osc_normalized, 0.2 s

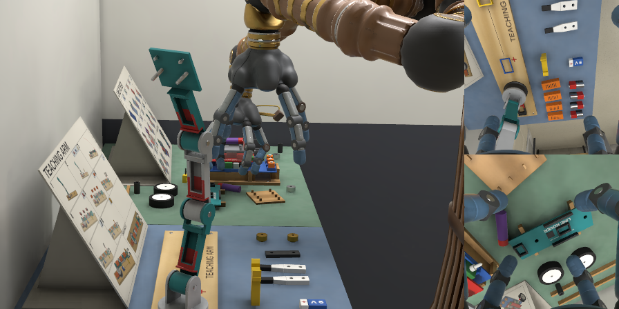R 542 -187 88, 9 23 -97, 89 41 18, 111, tips 0 -66 179, 64 0 179, 0 65 179, -65 0 179. L 480 333 287, 0 0 -100, -78 -63 0, 195, tips 0 110 179, 110 0 179, 0 -110 179, -110 0 179. Base. Camera 506 1751 652, 2 -96 -27, -100 -2 2

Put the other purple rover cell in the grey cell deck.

[-0.003, -0.004, -0.003, -0.003, 0.005, 0.010, -0.15, 0.000, 0.000, 0.000, 0.000, 0.000, 0.000, 0.000, 0.000, 0.000, 0.000, 0.000, 0.000, 0.000, 0.000, 0.000, 0.000, 0.000, 0.000, -1.00, 0.000, 0.000, 0.000, 0.000, 0.000, 0.000, 0.000, 0.000, 0.000, 0.000, 0.000, 0.000, 0.000, 0.000, 0.000]
